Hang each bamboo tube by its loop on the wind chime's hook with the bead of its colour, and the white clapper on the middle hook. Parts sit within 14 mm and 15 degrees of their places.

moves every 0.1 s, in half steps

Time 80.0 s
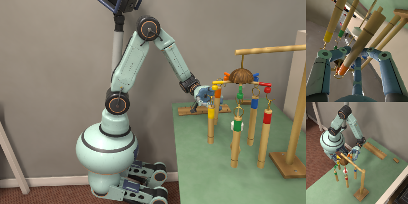C525 R556602462534504406594504534022t500476646i513510645m487510645e489526511

hold
hold
R505500491501500499500
R509502481503500497500
R508502475
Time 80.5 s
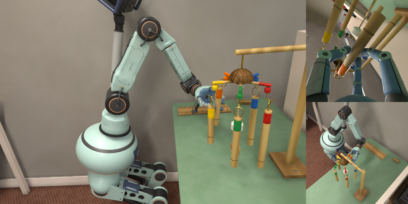C525 R557602460534504406594502534022t500476646i513510645m487510645e490526510

R507502474
R506506478
R503512484
R502518491
R502520494
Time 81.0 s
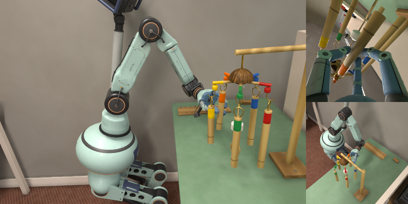C525 R558604455534504406594502534022t500476646i513510645m487510645e493527509

R501516496
R499512499
R499506501
hold
hold
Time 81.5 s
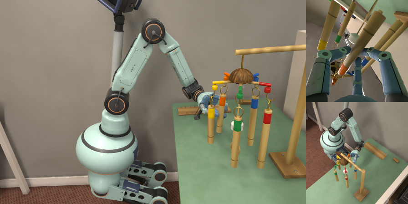C525 R558607454534504406594502534022t500476646i513510645m487510645e495529509

Rt500506498i498497498m502496498
Rt500502499i499499499m501499499
Rt500499500i501501500m499501500
Rt500497500i503501500m497501500
Rt500495500i505502500m495502500
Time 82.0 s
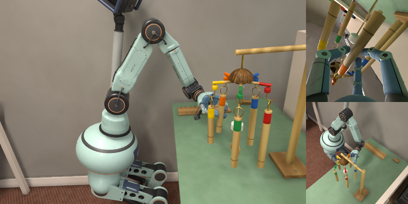C525 R558607454534504406594502534027t500473647i515511644m486511645e495529509

Rt500492500i511504501m488505501
Rt500496500i510504502
Rt500499500m492503501
Rt500502500i504501501
hold
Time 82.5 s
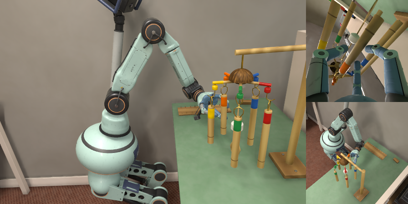C525 R558607454534504406594502534045t500469647i526515646m474516646e495529509

hold
R498500506
R494500516
R490500529
R487498539
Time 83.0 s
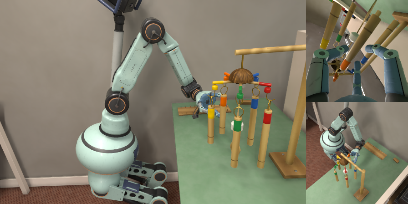C525 R557607459534504406594502534045t500469647i526515646m474516646e494528510

R481498555
R476498569
R476498569
R479498556
R485498541
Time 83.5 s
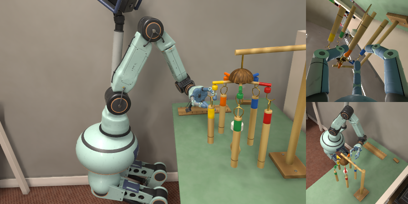C525 R551606475534504406594502534045t500469647i526515646m474516646e492527515

R490498529
R495500514
hold
hold
hold
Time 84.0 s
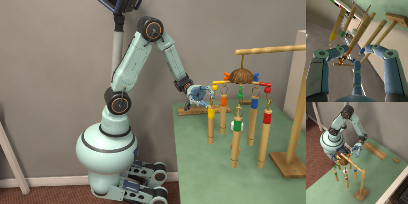C525 R550606478534504406594502534045t500469647i526515646m474516646e492527517

hold
hold
hold
hold
hold
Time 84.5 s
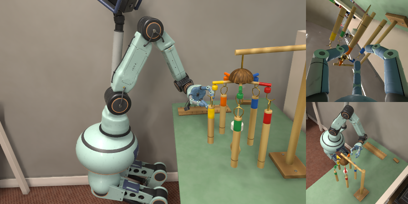C525 R550606478534504406594502534045t500469647i526515646m474516646e492527517

hold
hold
hold
hold
hold
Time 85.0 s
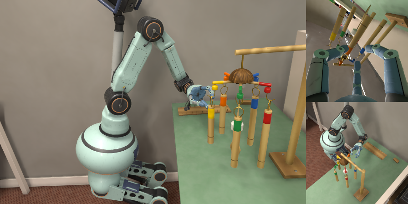C525 R550606478534504406594502534045t500469647i526515646m474516646e492527517

hold
hold
hold
hold
hold
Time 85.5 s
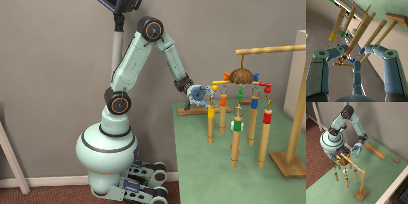C525 R550606478534504406594502534045t500469647i526515646m474516646e492527517

hold
hold
hold
hold
hold
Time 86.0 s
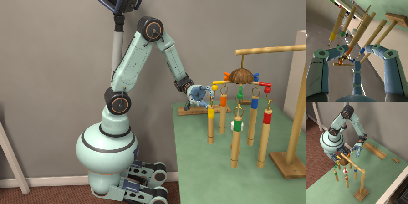C525 R550606478534504406594502534045t500469647i526515646m474516646e492527517

done
